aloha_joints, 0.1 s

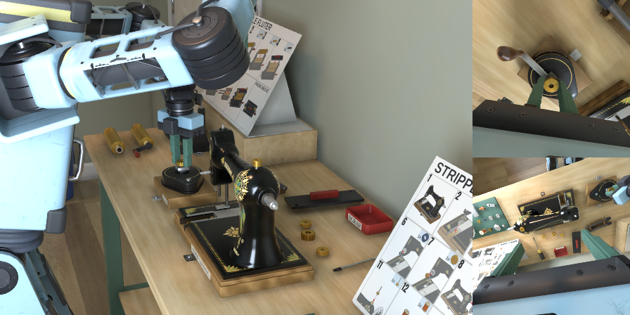R joints 114 42 -68 108 -70 115 -107, 383 -199 410, 0 0 -100, 0 100 0, 110. L joints 96 32 -105 119 -103 77 122, 348 108 87, 0 0 -100, 55 -83 0, 27. Torso joints 503. Base. Camera 0 -1461 696, 28 89 -35, 95 -30 0
[1.672, 0.562, -1.826, 2.077, -1.795, 1.348, 2.134, 0.24, 1.995, 0.728, -1.187, 1.884, -1.213, 2.009, -1.872, 1.00, 0.503, 0.000, 0.000, 0.000]

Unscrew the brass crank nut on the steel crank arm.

[1.643, 0.565, -1.795, 2.079, -1.812, 1.375, 2.582, 0.00, 1.995, 0.729, -1.187, 1.885, -1.213, 2.009, -1.872, 1.00, 0.503, 0.000, 0.000, 0.000]
